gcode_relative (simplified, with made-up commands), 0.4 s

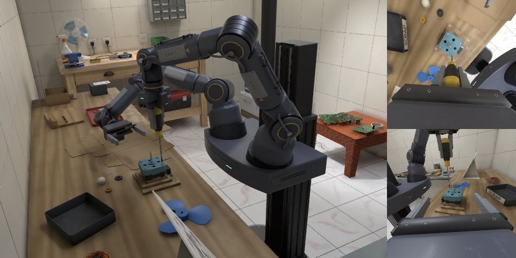R 468 -208 131, -26 96 -7, 97 26 0, 110. L 409 -26 236, 0 0 -100, -88 -47 0, 29. Base. Camera 727 977 640, -38 -84 -38, -90 43 -5

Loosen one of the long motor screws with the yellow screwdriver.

T2 G91 G1 X-2.2 Y-2.1 Z-0.5 A-0.1 B0.1 C-51.5 S0.3
